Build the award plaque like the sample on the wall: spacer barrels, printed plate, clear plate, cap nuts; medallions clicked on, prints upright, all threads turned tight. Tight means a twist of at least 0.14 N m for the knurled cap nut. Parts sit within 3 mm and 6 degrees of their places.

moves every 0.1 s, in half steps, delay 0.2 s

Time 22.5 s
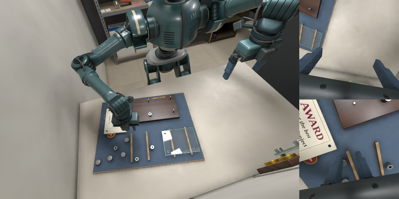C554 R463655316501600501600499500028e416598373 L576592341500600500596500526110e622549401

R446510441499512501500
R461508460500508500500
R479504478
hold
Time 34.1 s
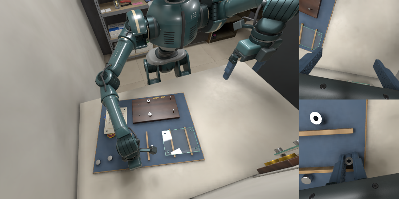C554 R473668285500600500527500404015e446606354 L576592341500600500596500526110e622548400

R515452524
R527458552
R538472574
R545484587
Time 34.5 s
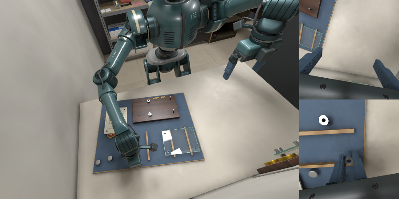C554 R476660288500600499527499404015e440603356 L576592341500600500596500526110e622548400

R550488593
R550488593
R550488593
R549490592
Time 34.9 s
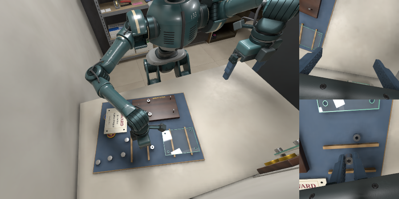C554 R484656305500600499527499404015e433603360 L576592341500600500596500526110e622548400

R550490593
R550490590
R552492592501500499500
R552494595e516502490
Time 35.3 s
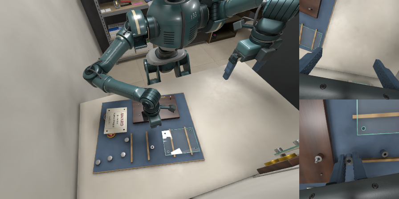C554 R497653328500600499527499404015e430605362 L576592341500600500596500526110e622548400

R549494592
R550494590
R550494590
R548494587
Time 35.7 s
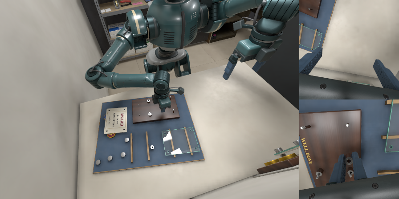C554 R508652348500600499527499404015e435606359 L576592341500600500596500526110e622549400

R537494570
R524496549
R512498524
hold
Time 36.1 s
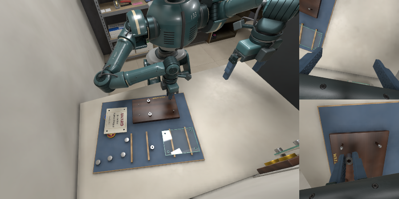C554 R518650365500600500527500404015e445609355 L576592341500600500596500526110e622548400

hold
hold
R500508500
R500518500
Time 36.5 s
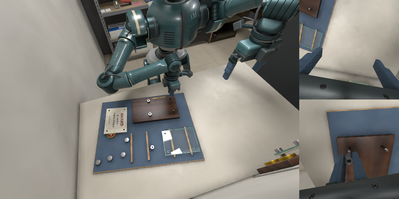C554 R519650367500600500527500404015e445609355 L576592341500600500596500526110e622548400

R499520499
R499518499
R501514499
R501510501
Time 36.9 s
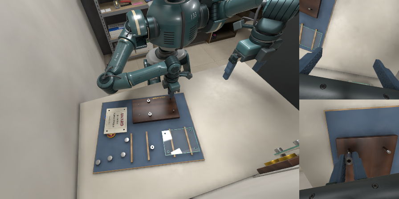C554 R518654367500600500527500404015e445610356 L576592341500600500596500526110e622549400

R500508500
R500508500
R500510500
R500508500
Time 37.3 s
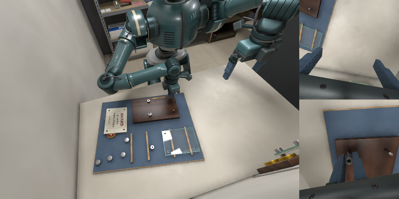C554 R519656367501600500527500404015e445611356 L576592341500600500596500526110e622549400

R500504500
hold
hold
R500514500
R500526500
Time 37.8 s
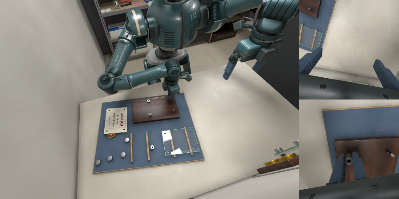C554 R519658367500600500527500404015e445612357 L576592341500600500596500526110e622549400

R500526500
R500520500
R500514500
R500508500500500500513
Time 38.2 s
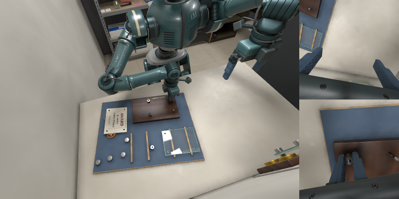C554 R519662367500600500527500404015e444614357 L576592341500600500596500526110e622549400

hold
hold
hold
hold
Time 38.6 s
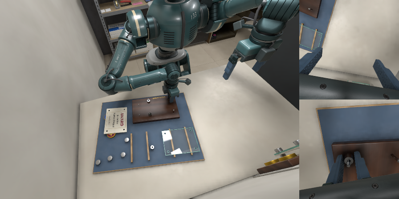C554 R519664367500600500527500404028e444615358 L576592341500600500596500526110e622548400

hold
R500498500
R500486500
R500470500
R500458500
R497454494
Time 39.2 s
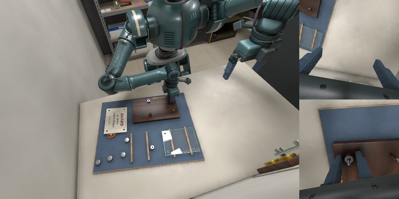C554 R519662367500600500527500404028e444614358 L576592341500600500596500526110e622549400

R488464467500502500500
R476478437500504500500
R467490416500506500500
R463498403500506500500
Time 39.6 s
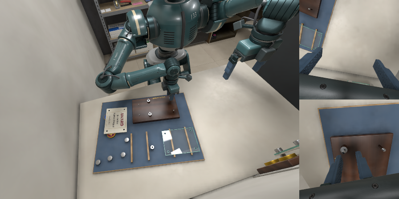C554 R517653362500600500526500403028e443610356 L576592341500600500596500526110e622549400

R463502400500506500500
R461502399500506500500
R461502399500506500500
R461502399499506501500
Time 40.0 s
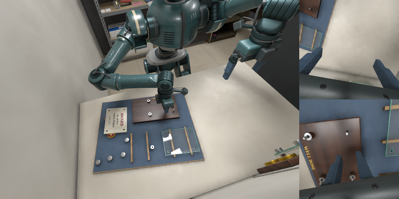C554 R507653338501600501521501402028e435606359 L576592341500600500596500526110e622549400

R463510400499506501500
R463516403497506500500
R463520400497506500500
R464520404
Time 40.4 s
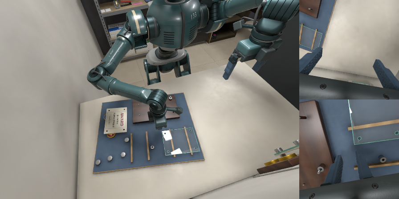C554 R500654319500600501517501401028e436604359 L576592341500600500596500526110e622548400

R472516424500504500500
R481512446
R492506472
R497502491
